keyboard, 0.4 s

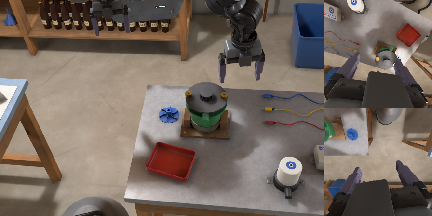R -221 815 1102, 0 100 0, -100 0 -6, 94. L 179 815 845, 0 100 0, -100 0 -7, 94. Base. Camera 1973, -5 74 67, 100 6 0

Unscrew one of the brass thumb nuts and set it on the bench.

B 5 -15 0.6
